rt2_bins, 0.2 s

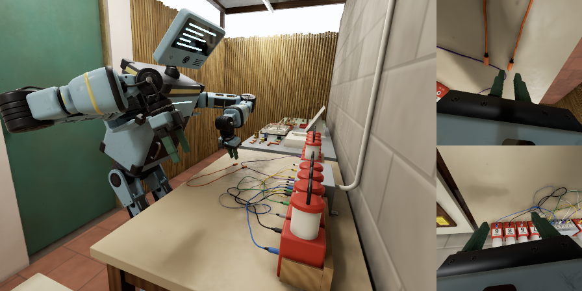R 394 -394 229, 40 10 -91, -25 97 0, 90. L 360 189 57, 14 41 -90, -94 33 0, 21. Base. Camera 728 -930 413, -37 90 -25, 92 39 3

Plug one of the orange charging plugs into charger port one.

0 128 128 128 128 128 128 46 128 131 116 128 128 128 206 128 128 128
